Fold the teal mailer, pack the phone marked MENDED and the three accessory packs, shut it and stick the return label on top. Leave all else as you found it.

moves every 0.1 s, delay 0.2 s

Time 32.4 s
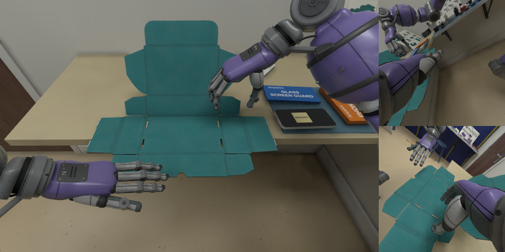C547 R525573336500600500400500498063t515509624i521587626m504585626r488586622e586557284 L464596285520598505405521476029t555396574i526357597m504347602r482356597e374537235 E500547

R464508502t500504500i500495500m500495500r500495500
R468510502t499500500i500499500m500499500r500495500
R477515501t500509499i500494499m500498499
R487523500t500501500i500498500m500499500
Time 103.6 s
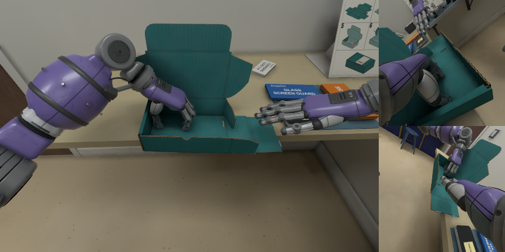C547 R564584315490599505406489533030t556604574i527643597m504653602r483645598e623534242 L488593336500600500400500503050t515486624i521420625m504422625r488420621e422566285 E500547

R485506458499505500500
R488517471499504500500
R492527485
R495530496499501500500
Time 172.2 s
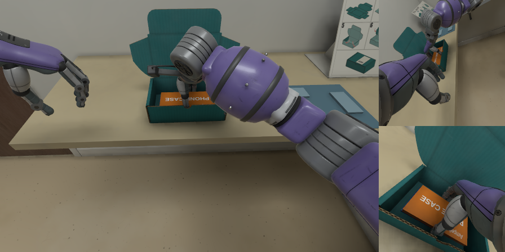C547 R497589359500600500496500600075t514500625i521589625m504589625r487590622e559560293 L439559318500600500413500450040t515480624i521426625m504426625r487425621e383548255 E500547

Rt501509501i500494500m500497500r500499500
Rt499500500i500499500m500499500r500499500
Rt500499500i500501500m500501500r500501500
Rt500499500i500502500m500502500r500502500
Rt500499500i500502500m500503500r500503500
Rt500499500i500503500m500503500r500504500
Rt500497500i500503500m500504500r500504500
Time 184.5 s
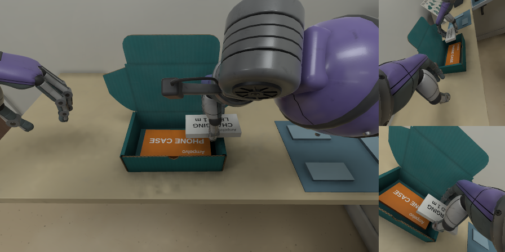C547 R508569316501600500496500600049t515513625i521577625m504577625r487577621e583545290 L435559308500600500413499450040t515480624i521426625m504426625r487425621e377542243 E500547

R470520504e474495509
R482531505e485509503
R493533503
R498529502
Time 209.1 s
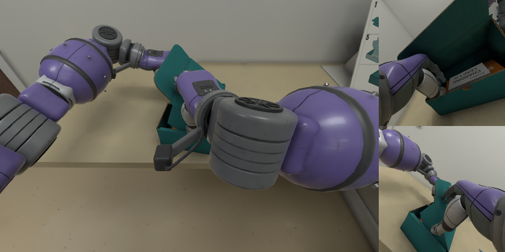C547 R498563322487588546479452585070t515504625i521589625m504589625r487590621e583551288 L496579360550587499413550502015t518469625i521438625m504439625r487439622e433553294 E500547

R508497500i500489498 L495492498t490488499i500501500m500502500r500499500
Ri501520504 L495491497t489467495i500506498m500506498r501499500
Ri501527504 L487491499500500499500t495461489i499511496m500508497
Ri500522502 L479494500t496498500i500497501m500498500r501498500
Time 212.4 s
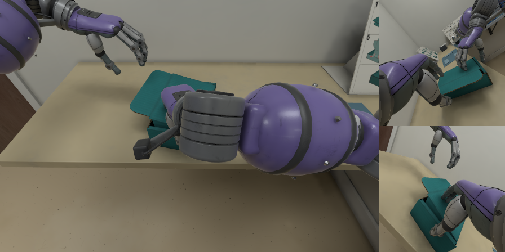C547 R491578323492595529473470591080t514500625i522595625m504594625r487594621e576557290 L465558353537593499407537503062t515492625i521415626m504415625r487414622e415543290 E500547

R500502500 L525520494500500497500t500503500i500497500m500497500r500497500
Ri500499500 L521519496500500497500
L513514497r500499500
hold
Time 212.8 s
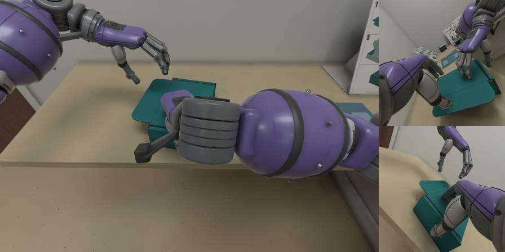C547 R490580323492595529473470592079t514500625i521594626m504594625r487594621e576557289 L476564351539592498408539503068t515494625i521412626m504412625r487411622e415548289 E500547

hold
L500500501
Rm501499501
hold
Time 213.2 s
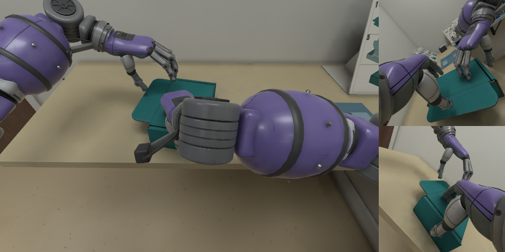C547 R490580323492595529473470591079t514500625i521594626m504594625r487594621e576557289 L479567350541591498409541503069t515495625i521411626m504411625r487410622e416550289 E500547

L500501500
L498509501500500499500
L496517501500500498500
L496518501500500498500
R500500500499499500500t501501500i500498500m500497501r500497500 L498513501500500498500
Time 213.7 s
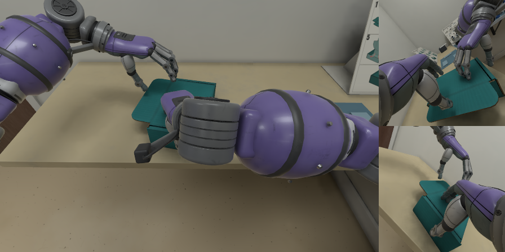C547 R490580323492595529473470591079t514500625i521594626m504594625r487594621e576557289 L479569351541591498409541503069t515495625i521411626m504411625r487410622e416552288 E500547

R501489500500498500500t501502500i500499500m500499500e504491502 L499512501500500497500
R503478500500496500500t501510501i500495501m500496500r500495500e507484503 L500512500500500496500
R508475501501493501500t501521500i499489500m500494499 L500509500500500497500t499502500
R513481501502491502500t501522499i499487500m500493499r500496500
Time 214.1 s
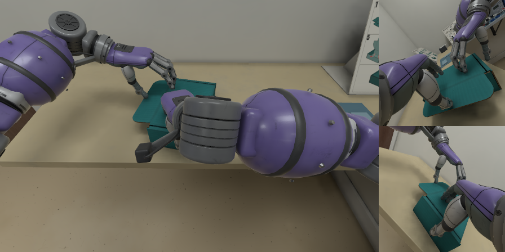C547 R491578323491595529471470591076t515501625i521592626m504592626r487591621e577554290 L478574351545589499411545503068t516494625i521411626m504411625r487410622e416555287 E500547

R519489503503488502500t499495499i500501499m500497500r500497500 Lt500503500
R523495504503486502500t499492499i501501499m500495500r500495500
R526498505503485502500t499492500i501500500r500496500 Lt499504500
R526498504503485502500t500502500i500497500m500498500
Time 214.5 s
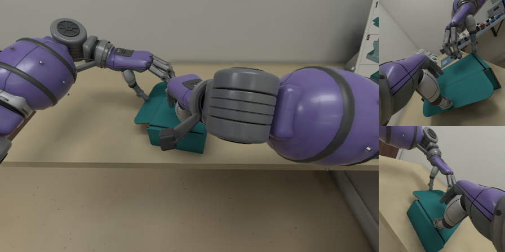C547 R496571324485594530459466585056t515514625i521584626m504586625r487587621e590551284 L478576351546589499411546504068t515494625i521411626m504411625r487410622e417556287 E500547

R525499504503484502500t500501500i500499500r500496500
R525500505503484503500t500507499i500496500m500498500r500494500 Lt499503499
R525501506502484503500t500501500i500498500r500498500 Lt499503499
R526503507503483504500t500504500i500495500m500495500r500495500e525483472
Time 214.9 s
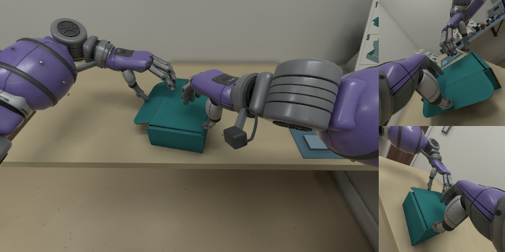C547 R505570325477593530444462574056t515512625i521582625m504583625r487583621e602548274 L478576351546589499411546504070t515495625i521411626m504411625r487410622e416556287 E500547

R523506509503484505500t500504500i500495500m500495500r500496500e519484478
R520508510503485505500t500504500i500495500m500495500r500495500
R518509511503486505500t500504500i500495500m500495500r500496500
R517510513503486506500t500503500m500496500e502509493
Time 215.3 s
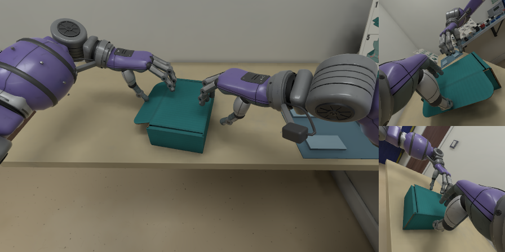C547 R515571328466590527431456557046t515517624i521577625m504578625r487577621e613542263 L478576351546589499411546504070t515495624i521411626m504411625r487410622e416556287 E500547

R515511513503487506500t500506499i500496499m500499500r500496500e497524496
R515514512503485506500t500501500i500498500m500499500r500499500 Lt499504500
R515515513504483506500t500503500i500496500m500496500r500496500
R510518513504484508500t500503500r500496500
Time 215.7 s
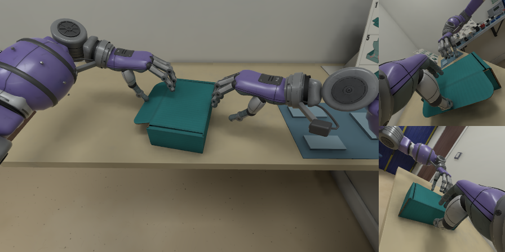C547 R522575333454586523425449542037t515521624i521572625m504574625r487572621e614545260 L478576351546589499411546504070t515495624i521411626m504411625r487410622e416556287 E500547

R502522512504486509500t500504500i500496500m500496500r500495500
R495522509503490508500t500504500i500496500m500496500
R490518507502493506500t500503500i500496500m500496500r500497500 Lt499502500
R488512505t500501500i500499500m500498500
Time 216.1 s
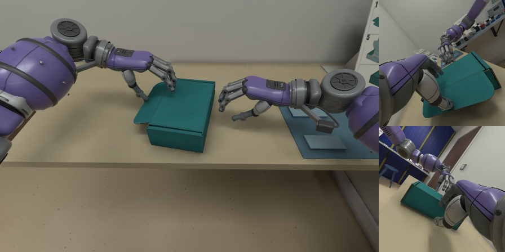C547 R525582337441579516424439522029t515525624i521568625m504570625r488568621e608558263 L478576351546589499411546503071t515496624i521411626m504411625r487410622e416556287 E500547

R487506504t500508498i500496499m500498499
R491501503t499500500i500499500m500499500
Rt500503500i500498500
Rt501509498i500495499m500499500
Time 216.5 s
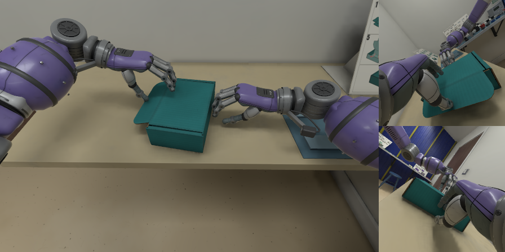C547 R521587339436575514426434516022t516529624i521564625m504566625r488565621e602564266 L478576351546589499411546503070t515496624i521411626m504411625r487410622e416556287 E500547

R499501500t502518495i499490497m500496499 Lt499502500
Rt500497501i500502501m500501501
R498501500i500506502 Lt499502500
R497501501 L501503500t499502500
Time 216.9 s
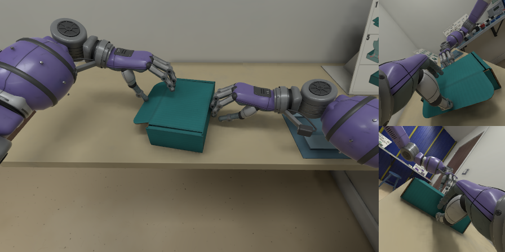C547 R520587340436575514426434516002t517542621i521556623m504562624r488565621e601564267 L478576351546589499411546503070t515496624i521411626m504411625r487410622e416556287 E500547

R496502501t499495501m500503501 L502505500500500498500
R496503501m500504502 L504508499499500497500t499501500
Rm500505502 L506509499499500497500t499500500
L508509498500500497500t500498501
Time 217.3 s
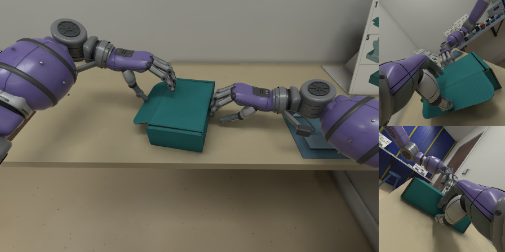C547 R519587340436575514426434516018t515530624i521564626m504561624r488565621e601565267 L478576351547588499412547504072t515498624i521411626m504411625r487410622e416556287 E500547

R498502500m500506502 L509507498500500497500
L509505498500500497500t501495501
Rm500507502 L507503499500500497500t501493500
Lt502491500
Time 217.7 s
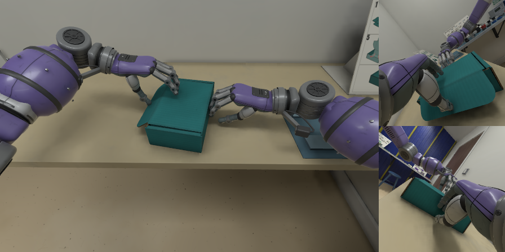C547 R519588340436575514426434516019t515529624i521564626m504562625r488565621e601565267 L481578350549587498413549503075t513501624i521411626m504411625r487410622e417559286 E500547

Rm499508503 Lt502489501
Rm499509503 Lt502488501
Lt503487501
Rm500509502 L506500499t503486501
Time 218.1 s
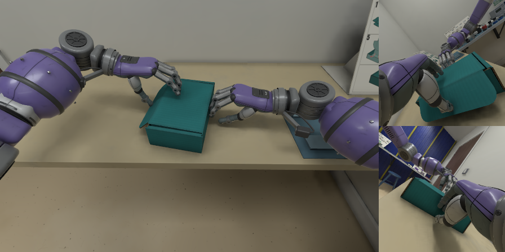C547 R519588340436575514427434516019t515529624i521564626m504562625r488565621e601565267 L482579350550586499414550503076t513502624i521411626m504411625r487410622e417559286 E500547

Rm500510502 L508498499499500498500t503485501
L509495498499501497500t503484501
Rm500511503 L509492498t503483501
L509491498500500498500t504482500
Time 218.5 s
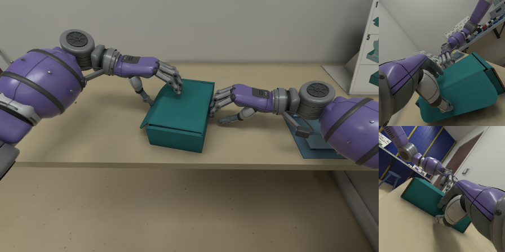C547 R519588340436575514426434516019t515529624i521564626m504562625r488565621e601565267 L483578350551586498414551503075t514501624i521411626m504411625r487410622e418559286 E500547

Rm500511503 L509491498t504483500
Rm499512503 L508491498t504483500e499496501
L509491498
L507494499500500499500
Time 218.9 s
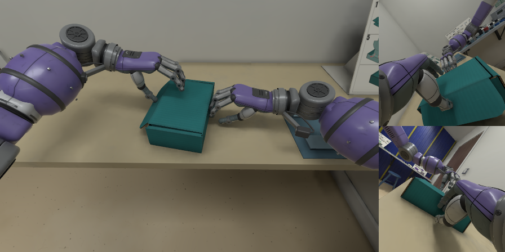C547 R519588340436575514426434517019t515529624i521564626m504562625r488565621e601565267 L485575349552586498414552503071t514496624i521411626m504411625r487410622e418559286 E500547

R497500500500499500500m500512502
Lt500502500
Rm500500499 Lt498510501
Rm500497500 Lt498513500
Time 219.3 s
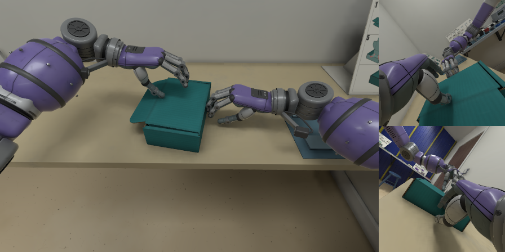C547 R519588340436575514426434516024t515529624i521564626m503572627r488565621e601565267 L487572349552586498415552503057t518483624i521411626m504411625r487410622e418557287 E500547

Rm500495499 Lt497514500
Rm500493499 Lt498512499
Lt498512499
Rm500496499 L500499500t498514499i500498500m500498500r500498500
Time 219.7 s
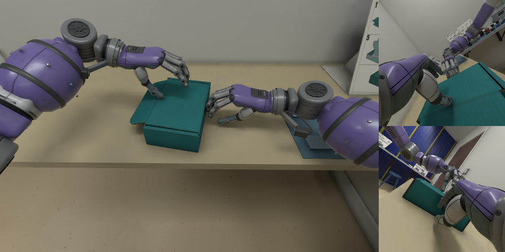C547 R519588340436575514426434516023t515529624i521564626m504570627r488565621e600565267 L487572349552585498415552503063t516489625i521411626m504411625r487410622e418557287 E500547

L502492499500499501500t498514499
L503486499t498514499i500497500m500497500r500497500
L505482499500499501500t500507499i500497500m500497500r500497500
L507482499500499501500i500495500m500495500r500495500
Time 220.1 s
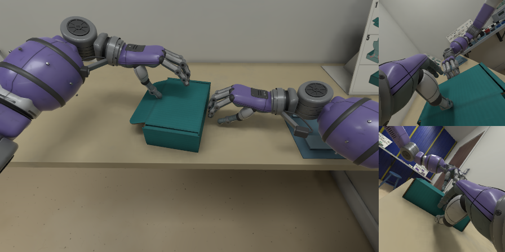C547 R519588340436575514426434516020t515529624i521564626m504565625r488565621e600565267 L488570349552585498415552503075t514500624i521410626m504410625r487409622e418557287 E500547

L508483499500499501500t501499501
L506487499500500501500t501498501
L503493500t501496501
L501498500
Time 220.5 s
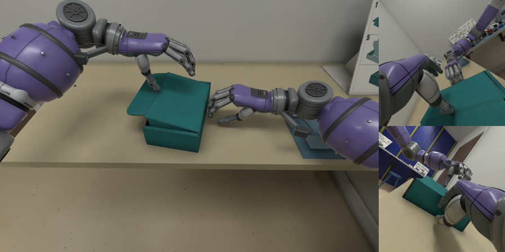C547 R519588340436575514426434516020t515529624i521564626m504564625r488565621e600565267 L490563348551586499414551501087t514507623i521405626m503405626r487404622e418554288 E500547

Lt501495501
hold
Lt501495501
hold
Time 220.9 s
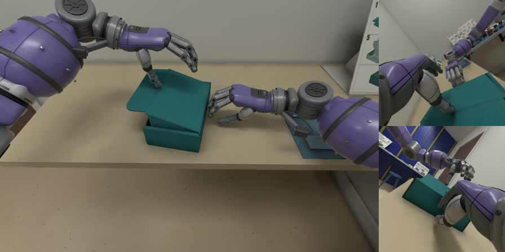C547 R519588340436575514426434516020t515529624i521564626m504564625r488565621e601565267 L491561348550587499413550502086t515505624i521404626m503404625r487403622e418553289 E500547

Lt501498501i500497500m501498500r500498500
L504495500m501497500r500497500
L508488499t500499500
L510482499t500502500i499497500m500496500r500497500
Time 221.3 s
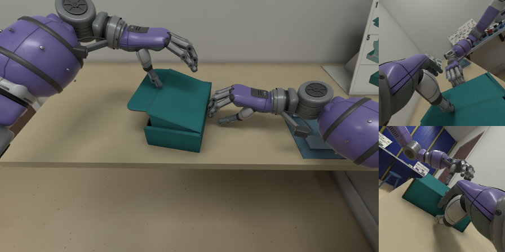C547 R519588340436575514426434516020t515529624i521564626m504564625r488565621e601565267 L491561348550587499413550502086t515504625i522402626m504403625r487402622e418553289 E500547

L509481499i499498500m500498500
L509481499t500504499i500496499m500496500r500496500
L508480499i500499500m500498500r500498500
L502479499t500505499i500496499m500495500r500496500e500486504
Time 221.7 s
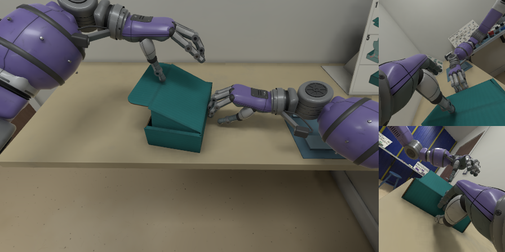C547 R519588340436575514426434516020t515529624i521564626m504564625r488565621e600565267 L494555348550587499413550502092t515506625i521399626m504400626r487399622e420550290 E500547

L495477501500500501500t500501500i500501500m499500500r501500500
L484479504500500502500t500503499i500498499m500497500r500497500
L477484505500500502500
L469495506
